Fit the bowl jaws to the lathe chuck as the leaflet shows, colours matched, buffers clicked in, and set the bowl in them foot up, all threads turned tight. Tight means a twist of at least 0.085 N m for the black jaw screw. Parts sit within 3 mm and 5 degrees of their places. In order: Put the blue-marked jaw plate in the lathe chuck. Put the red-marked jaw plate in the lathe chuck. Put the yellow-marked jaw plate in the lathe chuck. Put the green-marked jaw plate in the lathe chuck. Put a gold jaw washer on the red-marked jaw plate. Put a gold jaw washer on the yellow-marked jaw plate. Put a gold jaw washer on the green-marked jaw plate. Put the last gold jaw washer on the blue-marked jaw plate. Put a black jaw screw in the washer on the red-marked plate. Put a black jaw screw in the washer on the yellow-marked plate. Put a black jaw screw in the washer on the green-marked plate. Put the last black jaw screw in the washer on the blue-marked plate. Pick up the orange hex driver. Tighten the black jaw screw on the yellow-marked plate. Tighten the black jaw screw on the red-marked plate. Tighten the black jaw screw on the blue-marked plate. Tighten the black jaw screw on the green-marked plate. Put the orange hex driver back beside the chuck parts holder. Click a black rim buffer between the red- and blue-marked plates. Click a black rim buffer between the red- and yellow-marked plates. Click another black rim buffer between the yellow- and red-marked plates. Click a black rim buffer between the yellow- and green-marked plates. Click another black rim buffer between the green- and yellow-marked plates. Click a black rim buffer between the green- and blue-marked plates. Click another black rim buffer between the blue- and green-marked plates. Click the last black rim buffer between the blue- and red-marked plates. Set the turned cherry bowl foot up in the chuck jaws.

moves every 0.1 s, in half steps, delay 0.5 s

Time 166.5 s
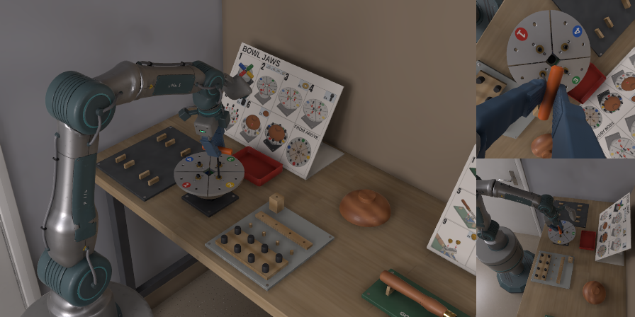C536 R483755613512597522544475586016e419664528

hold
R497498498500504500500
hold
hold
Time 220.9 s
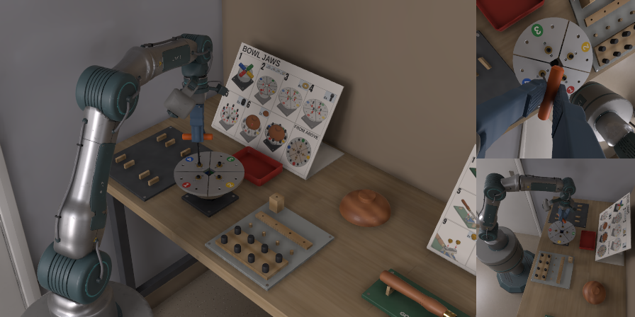C536 R468754623495597476478476406016e428675555

R492498507500610500500
R494498508500610500500
R497498508500610500500
R500498507500610503500
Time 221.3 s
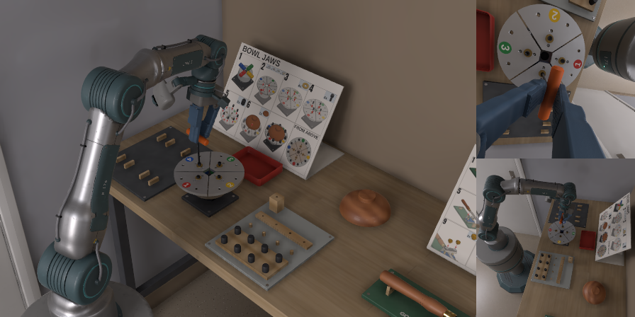C536 R466754624479597488416476452016e430674551

R502498507500610503500
R502498507499610502500
R504498505499610502500
R505498504500608500500
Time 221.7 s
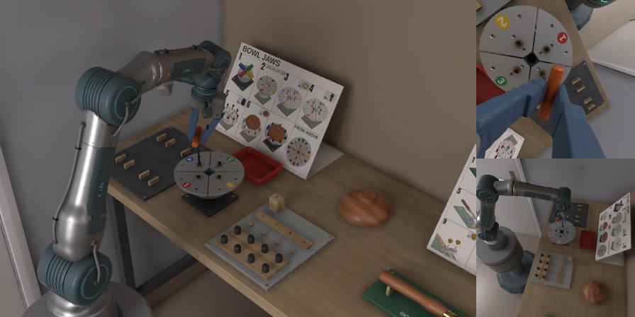C536 R466754626477597505405476519016e429671546

R507498500499608502500
R506498499499610502500
R507498498500610503500
R506498495502610501500
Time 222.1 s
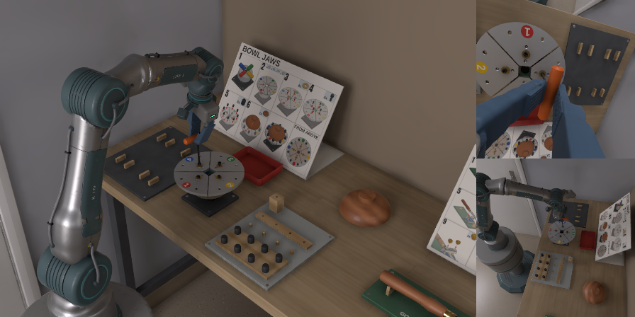C536 R467754628487597521449475582016e424668538

R506498492500610503500
R504498491500610503500
R504498491500610503500
R503498490500606503500
